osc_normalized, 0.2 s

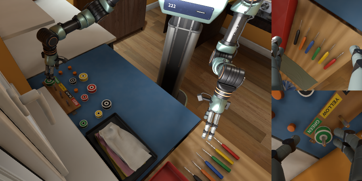R 481 -593 91, 4 -16 -99, 96 27 -1, 65, tips 0 -42 146, 12 40 147, -12 41 147. L 534 235 165, 40 0 -92, -92 0 -40, 126, tips 0 75 145, 12 -74 147, -12 -74 147. Base. Camera 1006 56 837, -61 -19 -77, -36 93 5

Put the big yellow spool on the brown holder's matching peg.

[-0.097, 0.134, -0.013, 0.023, -0.003, 0.226, -0.04, 0.000, 0.000, 0.000, 0.000, 0.000, 0.000, 0.000, 0.000, 0.000, 0.000, 0.000, 0.000, 0.000, 0.000, 0.000, -1.00, 0.000, 0.000, 0.000, 0.000, 0.000, 0.000, 0.000, 0.000, 0.000, 0.000, 0.000, 0.000]
